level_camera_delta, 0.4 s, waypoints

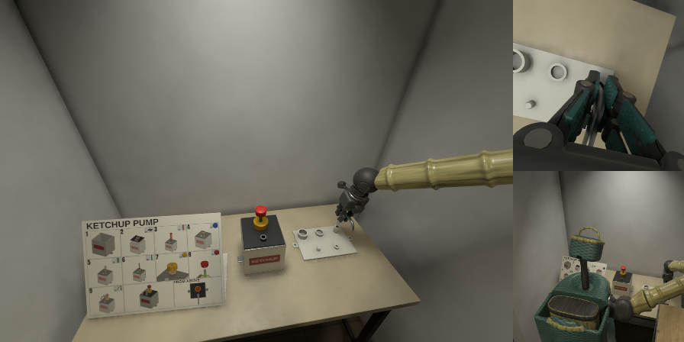R 364 574 598, -4 96 28, 99 0 13, 10. Camera 694, 0 51 86, 100 0 0

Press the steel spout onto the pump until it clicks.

R386405448496500499490
